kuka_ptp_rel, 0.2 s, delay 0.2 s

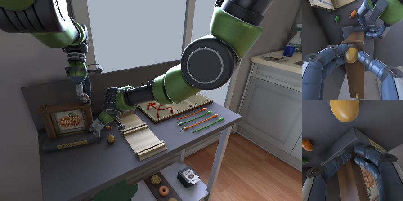R joints -26 14 50 -47 -34 -53, 586 13 47, 39 49 -78, -61 77 18, 6, tips 0 -12 145, 12 11 147, -12 11 146. L joints -20 43 37 -2 -110 -5, 624 26 193, 14 -6 -99, -90 41 -16, 15, tips 0 16 144, 12 -16 146, -12 -17 146. Torso joints 833. Base. Camera -40 125 518, 75 -46 -48, -52 -85 1

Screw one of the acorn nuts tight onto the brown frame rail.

R: GRIP(9.9)
L: PTP_REL {A1 -0.19, A2 -0.55, A3 1.00, A4 -2.86, A5 0.90, A6 -6.12}
L: GRIP(0.7)
